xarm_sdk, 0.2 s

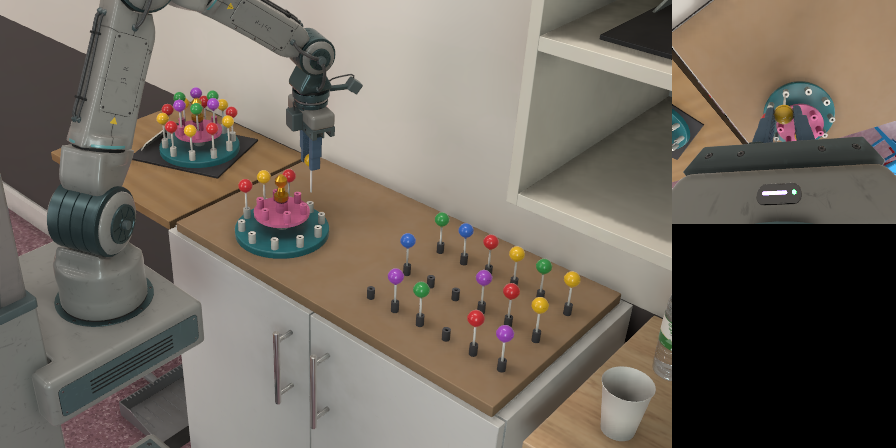R 521 -34 153, 2 3 -100, -33 -94 -4, 25. Base. Camera -565 -1136 976, 61 58 -53, 69 -72 1
arm.set_servo_cartesian([520.9, -34.2, 152.8, -178.0, -0.4, -19.1])
arm.set_gripper_position(197)
base.move(0.0, 0.0, 0.0)

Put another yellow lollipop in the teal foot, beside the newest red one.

arm.set_servo_cartesian([518.8, -34.2, 145.7, -178.5, -0.4, -19.1])
arm.set_gripper_position(163)
